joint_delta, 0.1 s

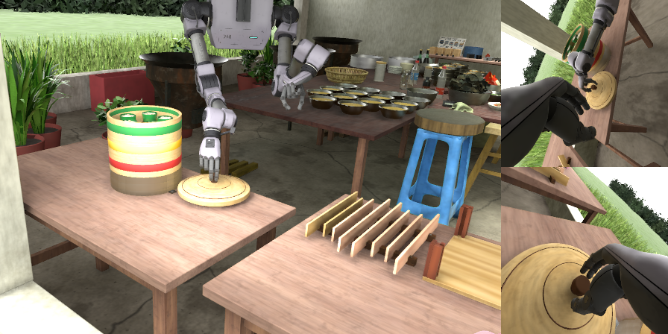R joints 25 -10 56 -22 -46 22, 622 -190 78, 0 0 -100, 98 -18 0, 49, tips 15 15 125, 23 79 126, 5 78 126, -11 40 66, -27 38 60. L joints 26 -8 110 32 -111 -76, 535 130 321, 35 0 -94, 0 100 -1, 32, tips 15 -23 124, 23 -70 125, 5 -70 126, -11 -40 66, -27 -37 59. Torso joints 527. Base. Camera 2208 -431 711, -91 22 -35, 21 98 5

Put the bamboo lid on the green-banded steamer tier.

R500501488494514507491t500504500i499494500m500494500r500500500l500500500 L500500500500500500499t500500500i500500500m500500500r500500500l500500499 B500500500
